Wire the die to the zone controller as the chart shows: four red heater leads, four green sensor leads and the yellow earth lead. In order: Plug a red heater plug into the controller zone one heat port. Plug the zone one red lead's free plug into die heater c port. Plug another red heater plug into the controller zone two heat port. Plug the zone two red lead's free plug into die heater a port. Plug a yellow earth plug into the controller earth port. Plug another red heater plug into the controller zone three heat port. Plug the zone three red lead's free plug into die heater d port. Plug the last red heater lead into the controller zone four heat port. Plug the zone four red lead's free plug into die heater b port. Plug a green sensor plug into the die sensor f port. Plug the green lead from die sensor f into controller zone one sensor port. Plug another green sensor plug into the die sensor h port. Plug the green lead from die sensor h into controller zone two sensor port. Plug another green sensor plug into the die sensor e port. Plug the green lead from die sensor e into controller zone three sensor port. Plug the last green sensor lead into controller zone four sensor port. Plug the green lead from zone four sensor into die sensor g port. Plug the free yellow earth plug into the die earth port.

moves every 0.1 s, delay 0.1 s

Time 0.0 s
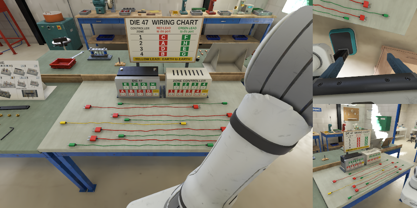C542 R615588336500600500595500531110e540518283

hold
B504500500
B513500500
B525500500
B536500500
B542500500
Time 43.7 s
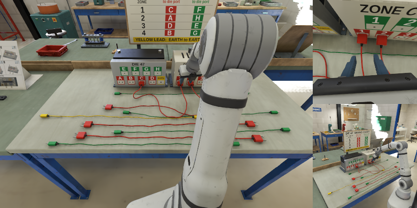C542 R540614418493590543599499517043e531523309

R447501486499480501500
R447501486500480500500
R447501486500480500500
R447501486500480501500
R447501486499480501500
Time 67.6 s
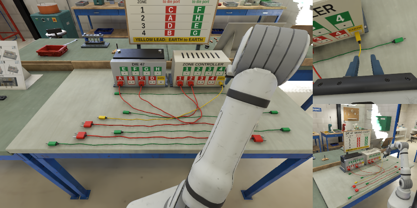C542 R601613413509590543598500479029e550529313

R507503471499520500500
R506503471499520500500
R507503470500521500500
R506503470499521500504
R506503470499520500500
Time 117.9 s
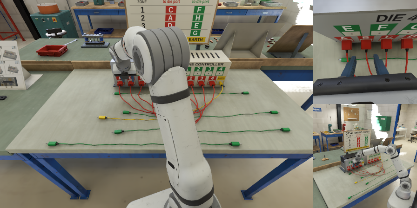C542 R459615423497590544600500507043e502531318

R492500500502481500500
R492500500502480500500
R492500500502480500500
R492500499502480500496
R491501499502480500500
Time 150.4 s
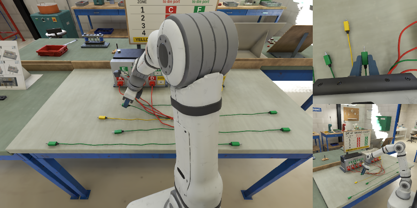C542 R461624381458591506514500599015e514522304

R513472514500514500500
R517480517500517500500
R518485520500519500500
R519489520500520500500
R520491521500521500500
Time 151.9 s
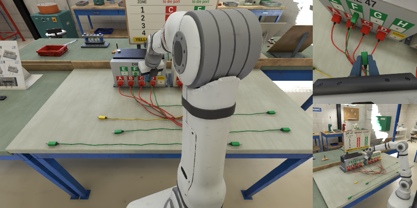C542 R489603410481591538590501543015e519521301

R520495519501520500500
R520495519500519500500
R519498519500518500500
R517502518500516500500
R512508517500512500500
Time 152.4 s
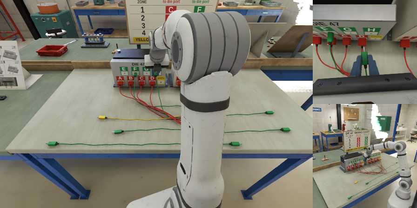C542 R499602419494590543599501510015e519522306

R507514516500507500500
R503518514
R501519512501501499500
R500514509
R499509506500500500500
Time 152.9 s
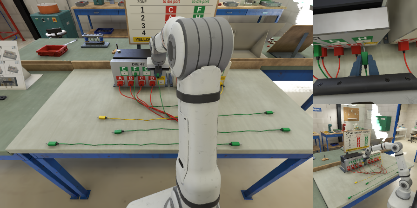C542 R502609427499590543600501501015e518526314

R500503503
hold
hold
R500500501
R500501503
R500501504500501500500
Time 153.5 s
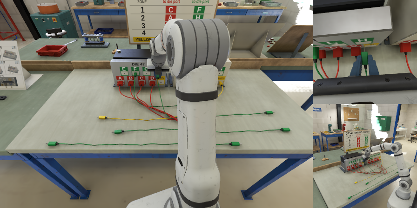C542 R502611428499590543600501501015e518527316

R500500505
R500500506
R500500507
R500500507
R500499508501500500500
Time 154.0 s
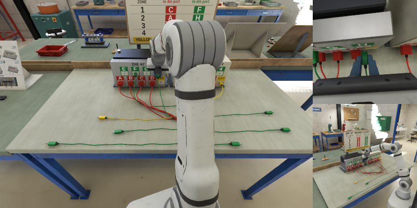C542 R502611430499590543600501500015e517528319

R500500509
R500500511
R500500510
R500500511
hold
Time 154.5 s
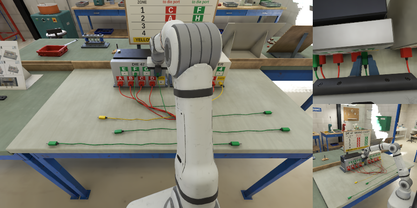C542 R502611433499591542600501500015e517530322

hold
R500500504
R500500501
R500500499
R500500498
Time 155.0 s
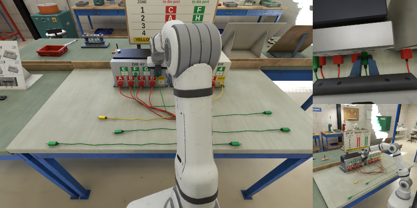C542 R502611434499591542600501500015e517529322

hold
hold
R500500498499500500510
hold
hold
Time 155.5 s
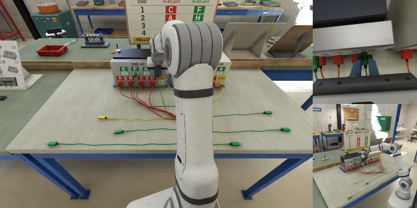C542 R502611433499590544600501500015e517529321

hold
R500498499
R500495497
R500490494
R500485490
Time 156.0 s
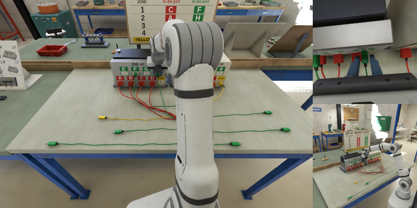C542 R502610432499590543600501500025e517529320

R501480485
R504476480500501500500
R511478476500503500500
R521484476500506500500
R534492478500510500500
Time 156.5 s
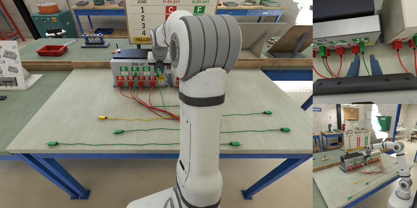C542 R504600423500590543600501497025e519524311

R546499481500513500500
R552504484500515500500
R555506485499516500500
R555506485499516499500
R556506485499516499500
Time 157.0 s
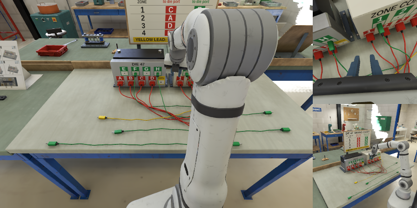C542 R526600415509590542597502476025e524521301

R556506485500516499500
R556507484500516500500
R555506484500516500500
R555505484500516499500
R555506485499516499500
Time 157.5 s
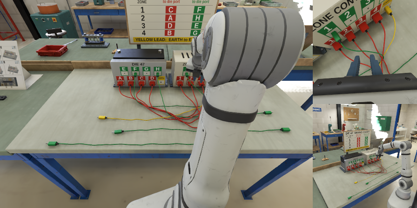C542 R557604406521590537585502448025e529520298

R555506485499516499500
R556506485500516500500
R555506484500516500500
R555507484500516499500
R554508484499516499500
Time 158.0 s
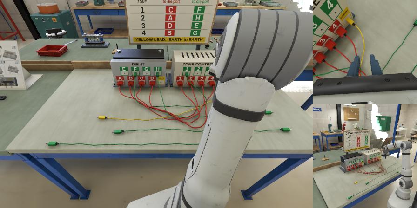C542 R585607398530591529568501426025e535521300

R554509484499516499500
R554510484500516500500
R554511484500516500500
R554511484500516499500
R554512485500516499503
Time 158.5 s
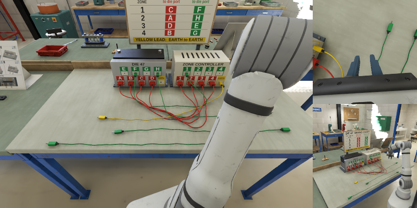C542 R612612390537591519545501411025e544524305

R553512484500516499500
R551513484499515500500
R548513485499514500500
R540515488500512499500
R529518491500509499500
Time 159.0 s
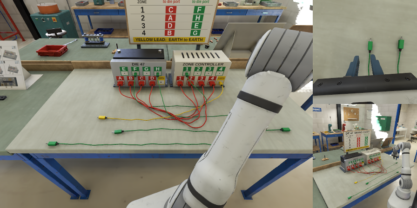C542 R638619383541591508520500402028e557530311

R517517495500505499500
R508514498
R502508500
R499503500500500500500
hold
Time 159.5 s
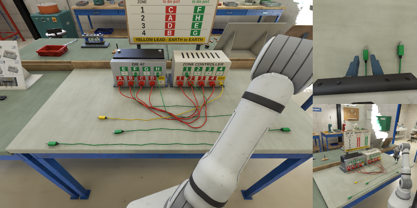C542 R644626381542591506514500401028e563534315

hold
hold
R501504500500501500500
R501509500500503500500
R502516500500504500500
R503519500500504500500
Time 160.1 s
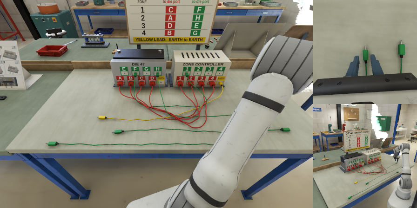C542 R645628381542591505511500401028e563534315

R503519499
R503516500
R502511500
R502508500
hold
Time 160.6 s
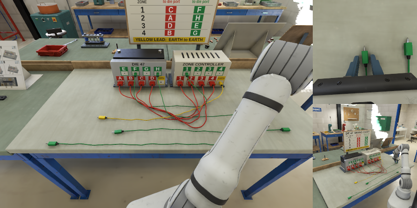C542 R646636381542591503508500400028e566537318

hold
R500500500
R500500500500501500472
hold
hold
hold
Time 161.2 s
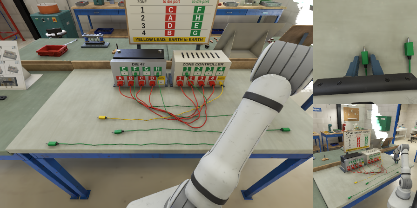C542 R646637381542591503508500400024e567538319

hold
hold
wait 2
R500494500
R500488500
R498478501500498500500
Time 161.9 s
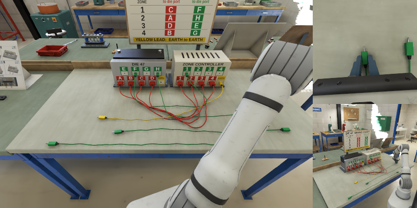C542 R646636381542591503507500400015e566538319

R495472502500497500500
R487469506500493500500
R479471511500490500500
R471476515500485500500
R466481518500482500500
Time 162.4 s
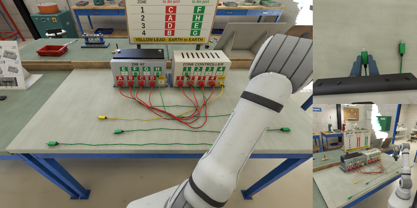C542 R641623383542591507516500401015e561533315

R462483519500480500500
R461483519500480501500
R461484518500480501500
R462484519500480500500
R462484519501481500500
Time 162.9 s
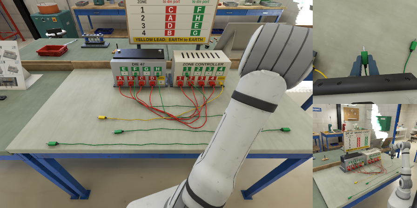C542 R623614392537591520548500412015e551527310

R461484519501481501500
R461485519500480501500
R461488519500480500500
R461491519500480500500
R460493518500480500500
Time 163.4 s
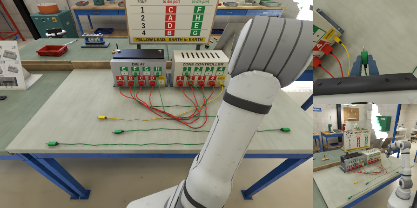C542 R605607401529591531573500431015e543524306

R461494518500480501500
R461495518500480501500
R461495518500480501500
R460495518501480500500
R460495518501480500500
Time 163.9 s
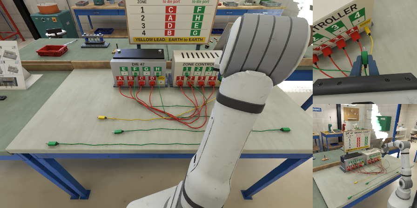C542 R583603411515591539593500464015e539523306

R461495518500481500500
R465498517500483500500
R470502516500485501500
R479509516500489501500
R488515516500494500500
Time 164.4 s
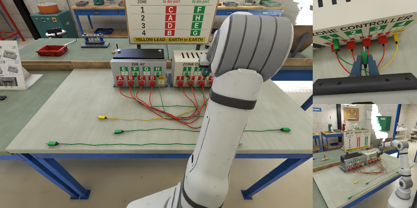C542 R565602420503590543600500494015e536524309

R494519514500497500500
R498517511
R501513509
R501509506
R500504503
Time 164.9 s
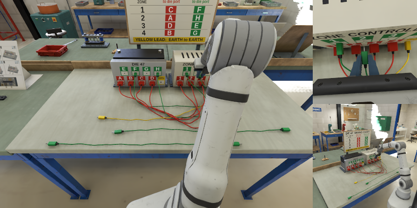C542 R561609426500591542600500501015e537528317

hold
hold
hold
R500500501
R500500502
R500500504
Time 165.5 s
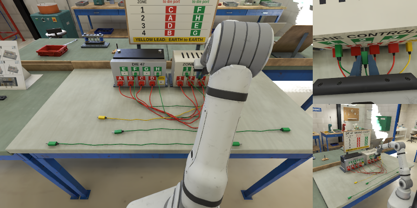C542 R561611428500591542600500500015e538528318

R500500505
R500500506
R500500507
R500499507
R500499508
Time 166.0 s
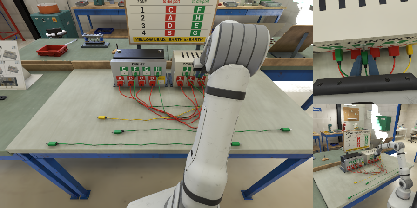C542 R561611430500591542600500500015e538529320

R500500509
R500500511
R500500510
R500500511
hold
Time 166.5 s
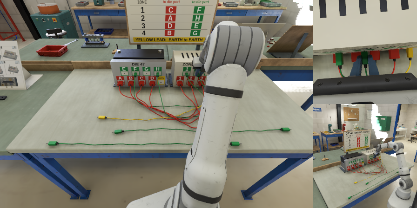C542 R561611433500591541600500501015e538531324

hold
R500500504
R500500501
R500500499
R500500498
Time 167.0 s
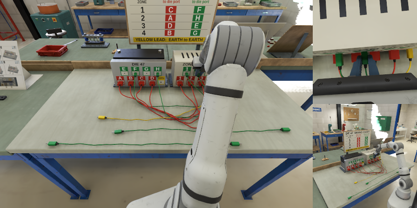C542 R561611433500591542600500501015e538531323

R500500498501500500500
hold
hold
R500500498499500500510
hold
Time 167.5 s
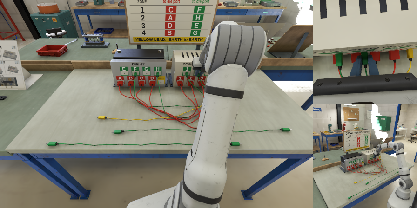C542 R561611433500590543600500501015e538530322

hold
hold
R500499499
R500496498
R500493496
R501487492
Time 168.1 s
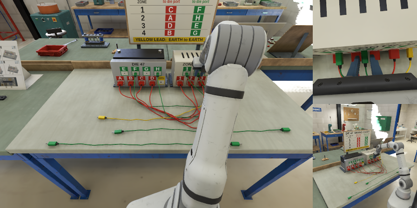C542 R561611433500590543600500501025e538530322

R500481487
R498477481500499500500
R494477475500498500500
R487482471500494500500
R478489469500489500500
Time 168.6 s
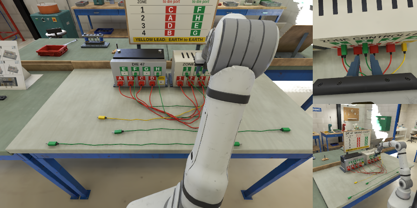C542 R560602425499590543600500502025e536526313

R468499470500485500500
R461505471500482500500
R457508472499480500500
R457508472499480500500
R457509471500480500500
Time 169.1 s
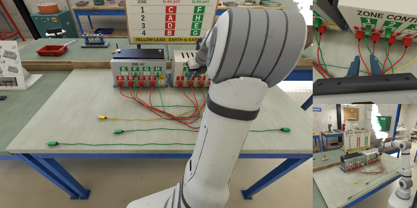C542 R544601410489590541596499528025e531520299

R457509471500480501500
R457509471500479501500
R457509471499479500500
R457508470500480500500
R457508470500480500500
